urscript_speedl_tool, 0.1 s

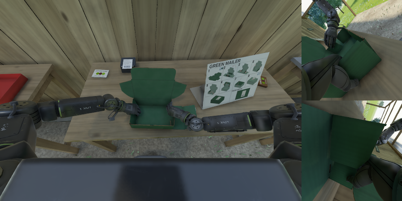R 125 591 327, -7 43 90, -100 -6 -5, 0, tips 12 33 103, 18 42 105, 4 42 105, -10 38 102, -23 40 92. L -107 631 288, 3 99 14, -100 3 1, 19, tips 13 -25 103, 17 -57 105, 3 -57 104, -11 -57 102, -23 -56 92. Base. Head 0 58. Camera 1473, 0 85 53, 100 0 0

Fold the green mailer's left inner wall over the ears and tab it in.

speedl(in_tool([0.000, 0.000, 0.000, 0.00, 0.00, 0.00]), a=5) # right
rq_move(255) # right
set_thumb([0.000, 0.000, 0.000]) # right
set_index([0.000, 0.000, 0.000]) # right
set_middle([0.000, 0.000, 0.000]) # right
set_ring([0.000, 0.000, 0.000]) # right
set_little([0.000, 0.000, 0.000]) # right
speedl(in_tool([-0.002, 0.012, -0.004, 0.48, -0.03, -0.04]), a=5) # left
rq_move(250) # left
set_thumb([0.003, -0.011, -0.006]) # left
set_index([0.002, 0.012, -0.005]) # left
set_middle([0.000, 0.000, 0.000]) # left
set_ring([0.004, 0.014, -0.003]) # left
set_little([0.000, 0.000, 0.000]) # left
set_base([0.000, 0.000, 0.00])
set_head([0.00, 0.00])
